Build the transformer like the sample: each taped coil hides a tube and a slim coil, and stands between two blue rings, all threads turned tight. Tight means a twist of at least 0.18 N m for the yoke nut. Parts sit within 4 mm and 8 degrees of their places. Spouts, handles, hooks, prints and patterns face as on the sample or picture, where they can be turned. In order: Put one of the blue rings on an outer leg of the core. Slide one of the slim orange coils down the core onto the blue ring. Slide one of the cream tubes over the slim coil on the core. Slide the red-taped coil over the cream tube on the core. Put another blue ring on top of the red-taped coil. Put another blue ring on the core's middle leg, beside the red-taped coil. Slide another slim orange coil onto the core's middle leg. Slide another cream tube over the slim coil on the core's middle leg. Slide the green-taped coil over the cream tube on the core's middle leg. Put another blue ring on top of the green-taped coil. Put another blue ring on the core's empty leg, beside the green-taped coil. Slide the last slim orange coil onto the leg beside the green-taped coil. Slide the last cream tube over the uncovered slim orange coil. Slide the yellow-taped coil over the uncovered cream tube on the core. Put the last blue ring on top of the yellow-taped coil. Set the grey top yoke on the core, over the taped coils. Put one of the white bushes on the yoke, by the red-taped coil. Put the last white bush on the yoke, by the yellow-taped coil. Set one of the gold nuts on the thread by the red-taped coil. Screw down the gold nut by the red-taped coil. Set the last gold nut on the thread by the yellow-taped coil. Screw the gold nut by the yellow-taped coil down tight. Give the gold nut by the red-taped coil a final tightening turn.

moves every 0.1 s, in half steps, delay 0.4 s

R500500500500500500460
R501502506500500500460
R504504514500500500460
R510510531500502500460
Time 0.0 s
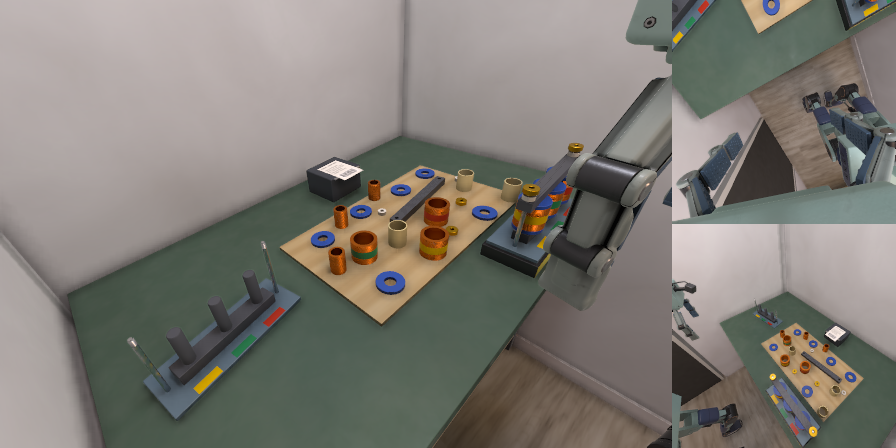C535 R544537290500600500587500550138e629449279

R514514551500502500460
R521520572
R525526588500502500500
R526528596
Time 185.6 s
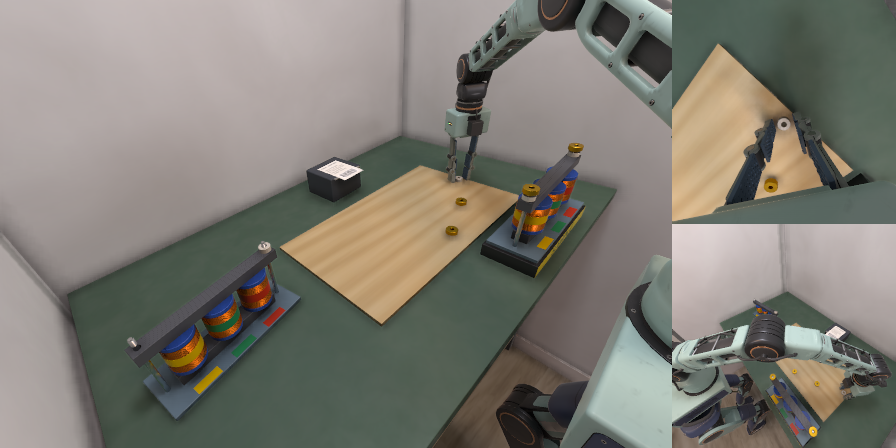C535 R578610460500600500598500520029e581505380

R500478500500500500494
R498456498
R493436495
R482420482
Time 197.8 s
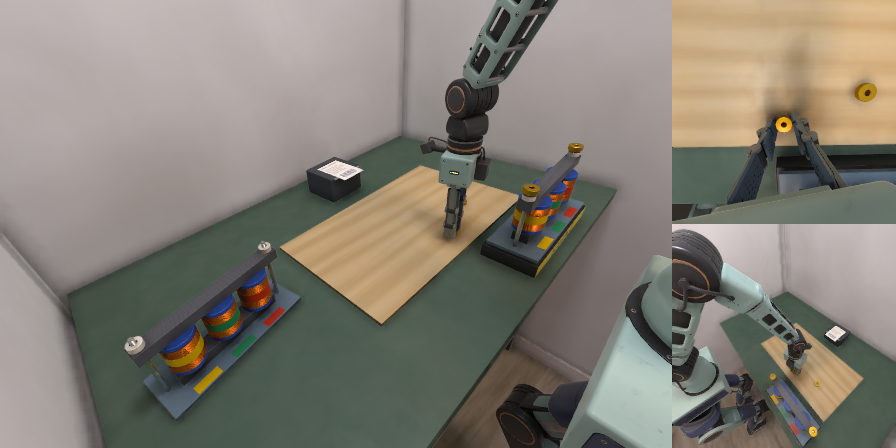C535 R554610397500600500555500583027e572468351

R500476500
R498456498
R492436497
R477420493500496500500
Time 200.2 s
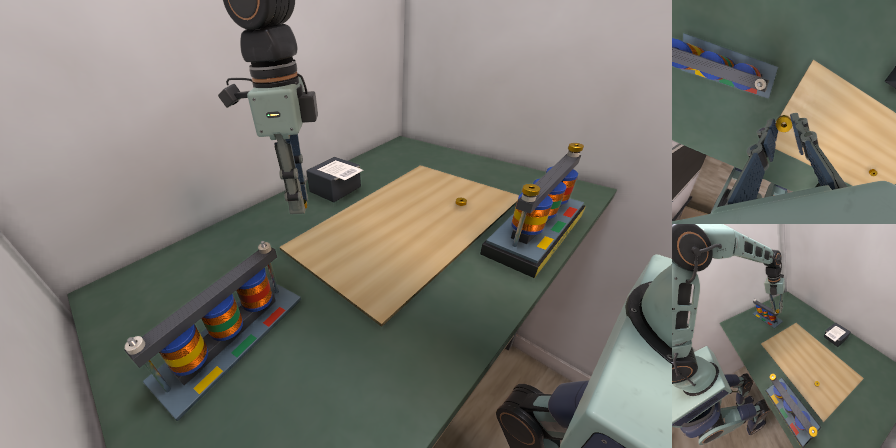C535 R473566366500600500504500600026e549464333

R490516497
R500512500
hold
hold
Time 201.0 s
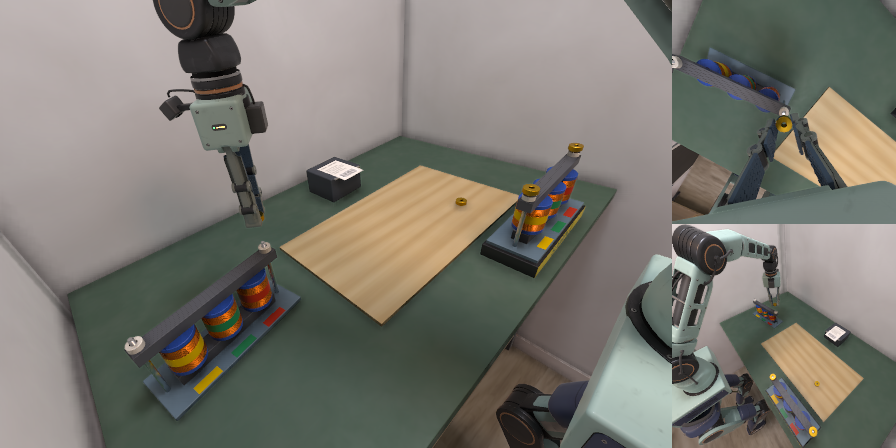C535 R458567360500600500493500600026e537472334

R498532500
R500536500
R500532500
R500524500
R500516500
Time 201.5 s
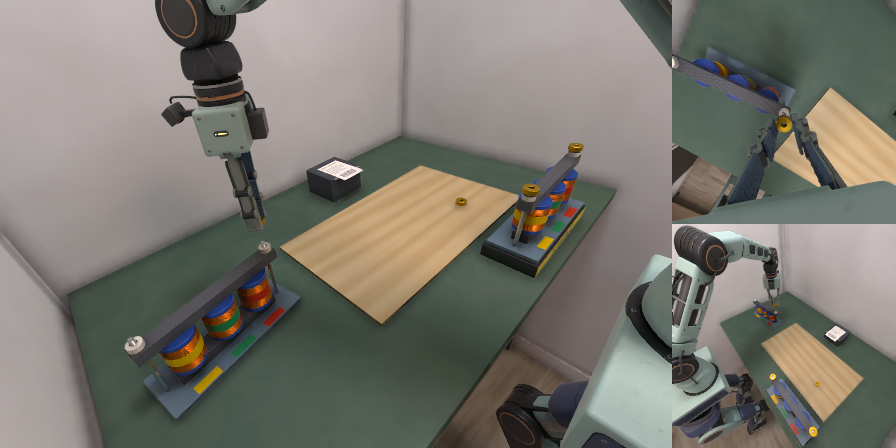C535 R457570360500600500493500600026e536472334

R500512500
R500510500
R500508500
hold
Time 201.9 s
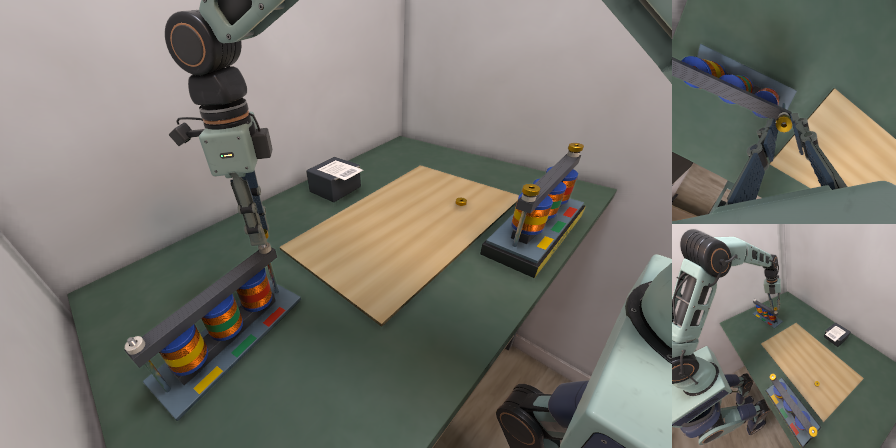C535 R457577360500600500493500600026e535474335

hold
R500502502500544500500
R500502502500588500500
R500502502500602500500
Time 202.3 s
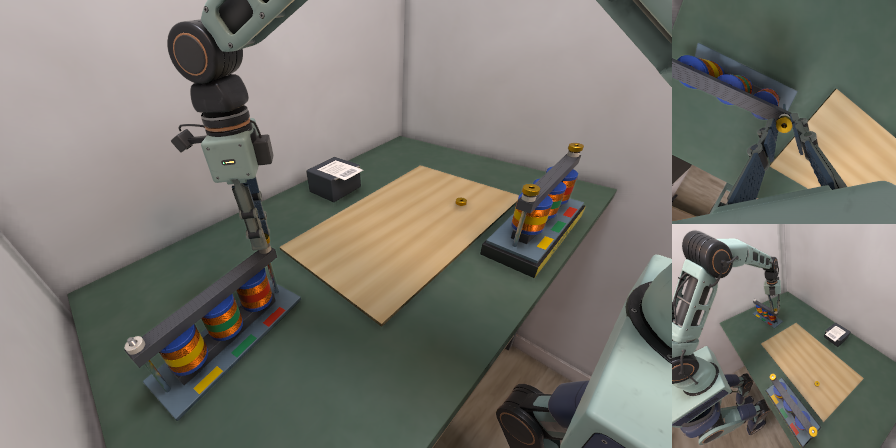C535 R457579360500600500493500600026e534475336

R500502500500602500500
R500502500500602500500
R500502500500604500500
R500502500500604498500
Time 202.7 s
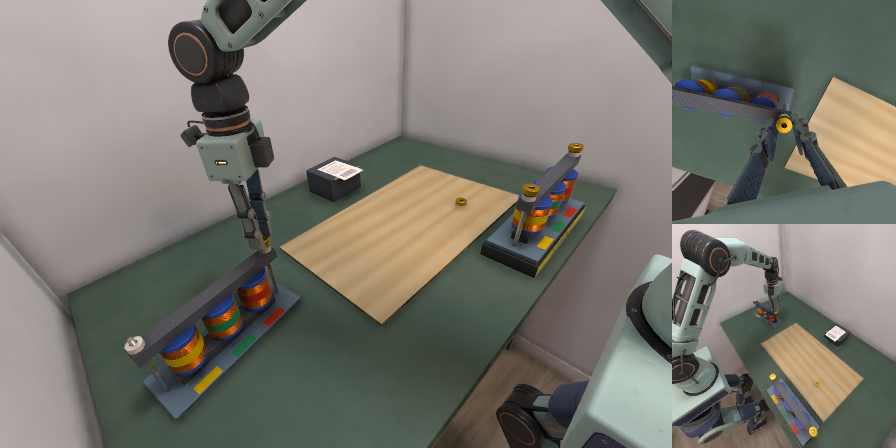C535 R457579360500600500526500597025e533474333

R500502500500604500500
R498502500500602500500
R498502500500602500500e490502483
R498502500500602500500
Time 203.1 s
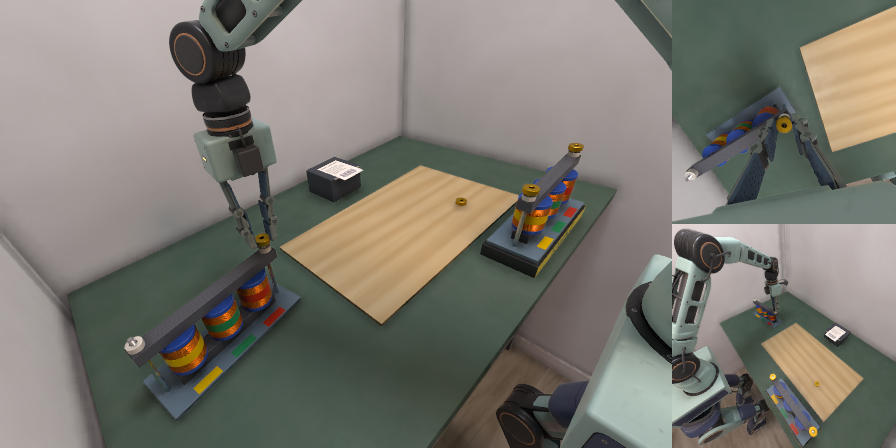C535 R457579360500600500586500551025e531473328

R498502500500602500500
R496502500500604500500
R496502500500604500500
R496502500502602500500
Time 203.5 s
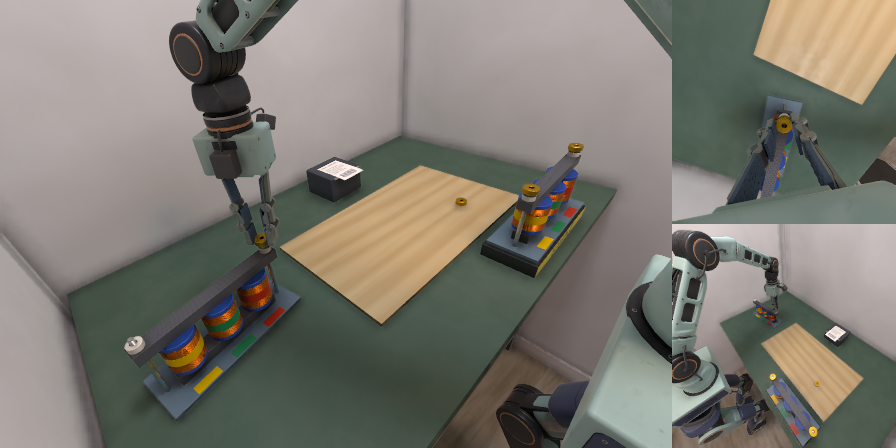C535 R458579360500600500597500474025e528473323

R496502500502596500515
R494502501500560500500
hold
hold
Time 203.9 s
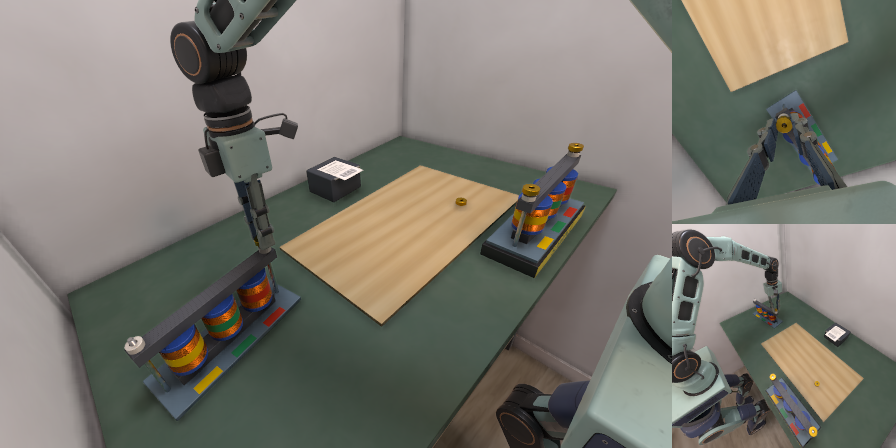C535 R458579360500600499550500413025e526474318

R502500500502500500500
hold
hold
hold
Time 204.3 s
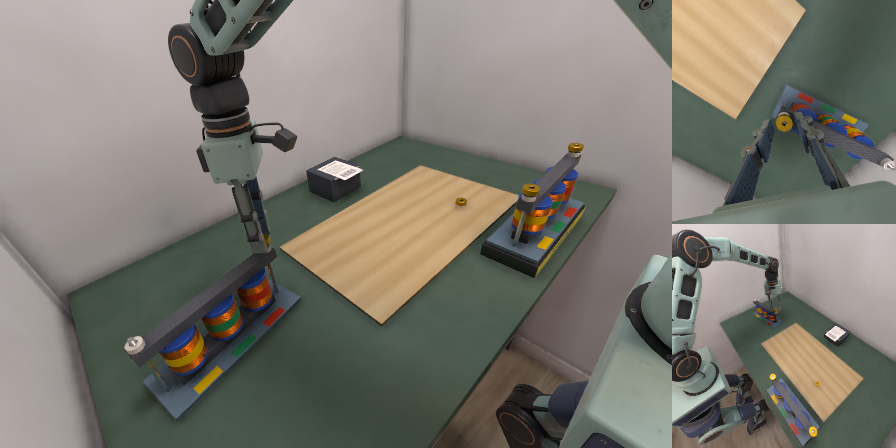C535 R457579360500600500506500400041e524475315

hold
R500500500500492500500
R500500500500456500500
R500500500498418500500
R500500500500400500500
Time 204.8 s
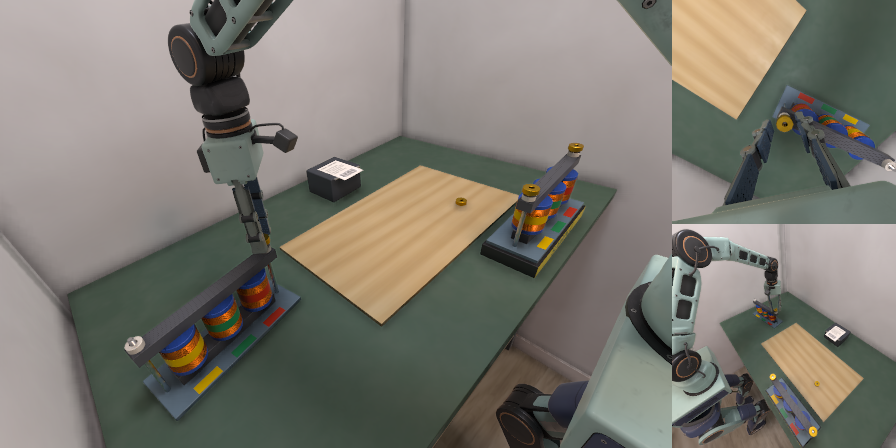C535 R457579360500600500506500400041e524474315

R500498500500398500500
R500498500500398500500
R500500502500398500500
R500502500500398500500
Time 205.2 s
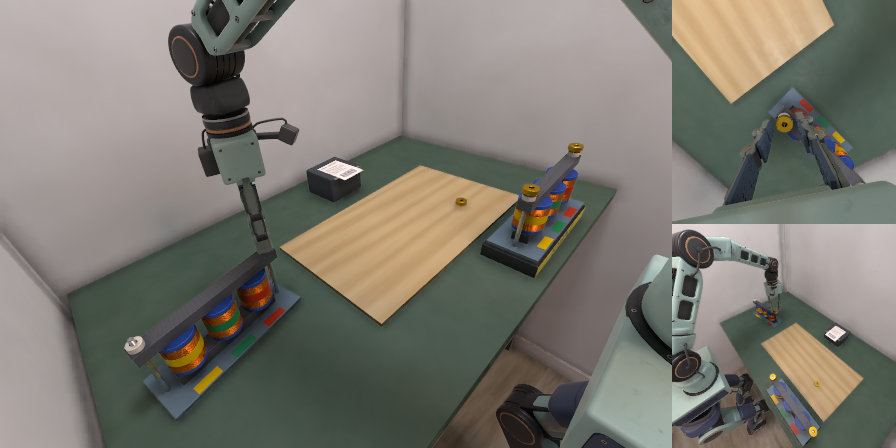C535 R457579360500600500547500412041e525474317

R500502498500398500500
R500500500500398500500
R500500500500398500500
R500500500498398500500
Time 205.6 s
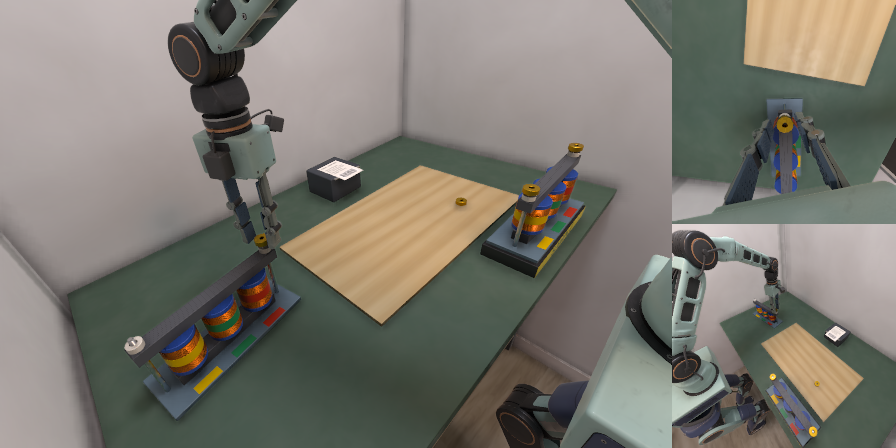C535 R457579360500600500595500470041e528473322

R500500500498398500500
R500500500500396500500
R500500500500396500500e514506529
R500500500500398500500
